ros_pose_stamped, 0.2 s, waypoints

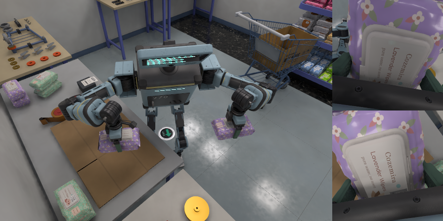R 443 -282 282, 0 0 -100, 100 0 0, 97. L 439 284 280, 2 0 -100, 100 -1 2, 98. Base. Camera 1032 -123 1098, -68 8 -73, 13 99 -1
right_pose: {position: {x: 0.4435, y: -0.2821, z: 0.2824}, orientation: {x: -0.706, y: -0.708, z: 0.001, w: 0.001}}
right_gripper: {position: 0.0969}
left_pose: {position: {x: 0.4388, y: 0.2839, z: 0.2803}, orientation: {x: 0.710, y: 0.704, z: 0.004, w: 0.007}}
left_gripper: {position: 0.0978}
base: {forward: 0.0000, left: 0.0000, turn_left: 0.000}

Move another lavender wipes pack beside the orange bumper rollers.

right_pose: {position: {x: 0.4417, y: -0.2840, z: 0.2848}, orientation: {x: -0.711, y: -0.704, z: -0.004, w: 0.001}}
right_gripper: {position: 0.0928}
left_pose: {position: {x: 0.4360, y: 0.2820, z: 0.2828}, orientation: {x: 0.710, y: 0.704, z: 0.008, w: 0.007}}
left_gripper: {position: 0.0936}
base: {forward: -0.0142, left: -0.0099, turn_left: -0.049}
